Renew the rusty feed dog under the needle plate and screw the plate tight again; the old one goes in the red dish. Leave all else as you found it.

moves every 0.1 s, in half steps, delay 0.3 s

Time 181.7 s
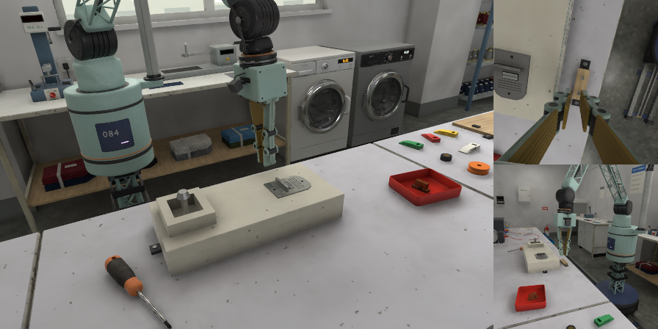C526 R509590452504600499453503588018e448412499

R500506500502500500500
hold
hold
R500510500
R500520500
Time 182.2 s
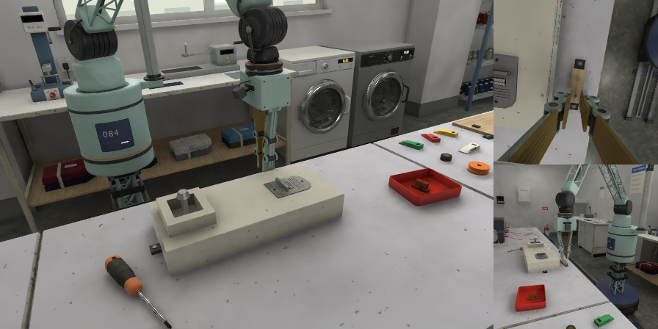C526 R508595453499600500457499590018e452417498

R500526500
R500520500
R500512500
hold
R500500500
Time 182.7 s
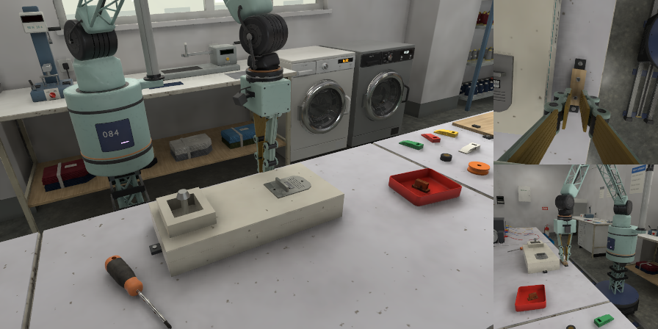C526 R509599453499600501457499590018e454419497

R500500500498500500482
hold
hold
hold
hold
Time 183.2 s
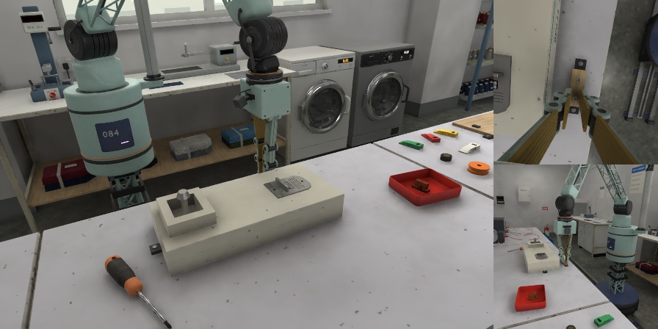C526 R508600453499600500457500590018e454420496

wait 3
R500490500
R502478498
R506458489500500498500
R514446476
R526438456500500498500
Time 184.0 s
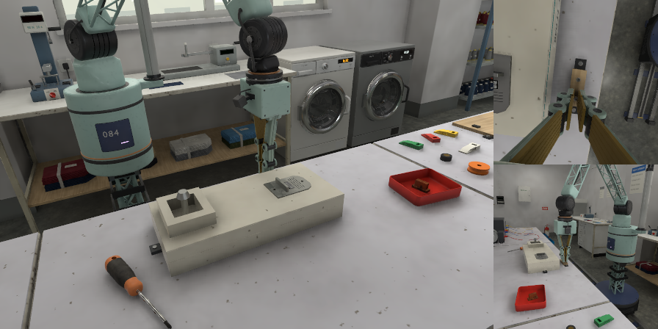C526 R509599453500600500457500590008e454419497

R539440440
R545446427
R550454422
R553470418498500500500
R550484422
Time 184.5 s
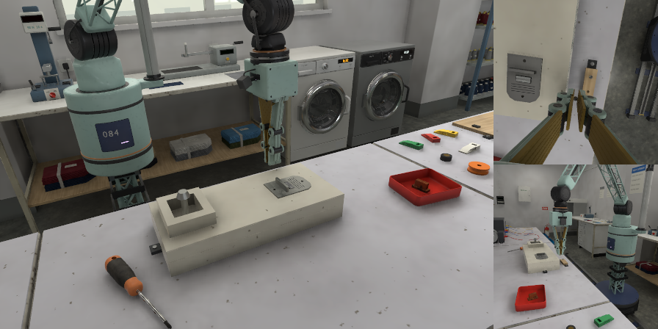C526 R514585445501600500457501590008e450415497

R539508438498500500500
R528526456
R514534478
R505528493
R500516500
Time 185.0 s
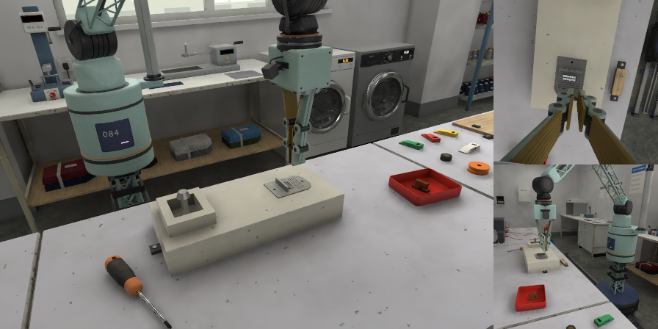C526 R526578425499600501457498590008e454426488

hold
hold
hold
R502510500
R502518502
